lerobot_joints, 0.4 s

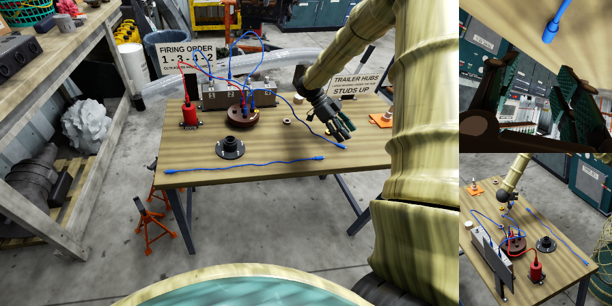R joints 129 27 -7 90 -54 -83 -25, 600 -637 79, -68 -47 -57, 56 -83 0, 51. Torso joints 569. Base. Camera 127 -24 618, 66 -20 -72, -29 -96 0
{"j1.pos": 128.8, "j2.pos": 26.6, "j3.pos": -7.3, "j4.pos": 90.0, "j5.pos": -54.0, "j6.pos": -83.0, "j7.pos": -25.0, "grip.pos": 45, "t1.pos": 568.9, "forward.pos": 0.0, "left.pos": 0.0, "turn_left.pos": 0.0}

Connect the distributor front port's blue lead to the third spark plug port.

{"j1.pos": 126.5, "j2.pos": 27.1, "j3.pos": -6.9, "j4.pos": 89.9, "j5.pos": -55.7, "j6.pos": -80.7, "j7.pos": -24.5, "grip.pos": 31, "t1.pos": 569.1, "forward.pos": 0.0, "left.pos": 0.0, "turn_left.pos": 0.0}
